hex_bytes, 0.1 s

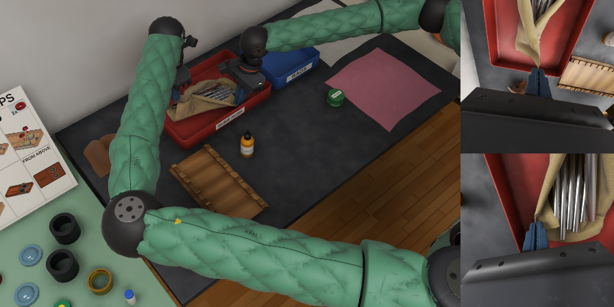R 25 1068 975, -21 96 -16, -62 -1 78, 2. L -152 954 893, 0 100 0, 63 0 -78, 1. Base. Camera 1091, 0 81 59, 100 0 0

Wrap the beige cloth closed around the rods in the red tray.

8057DD7FF800800800FFF8058237F8800800800F8A800800800
